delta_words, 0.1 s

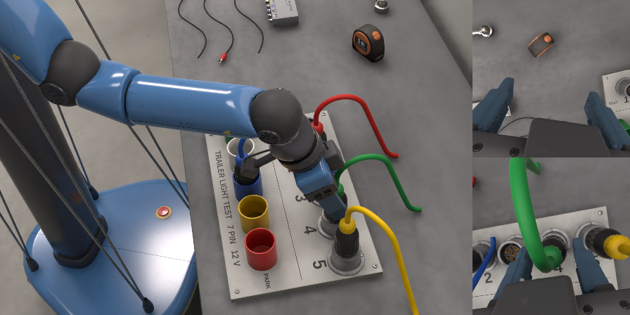R 72 826 624, 37 93 6, 15 0 -99, 54. L 118 683 1068, 23 97 -6, -26 0 -96, 94. Base. Camera 922, -8 75 66, 99 10 0

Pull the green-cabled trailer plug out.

R right 2 down 7 away 1 tipaway 0 L right 0 B500500500
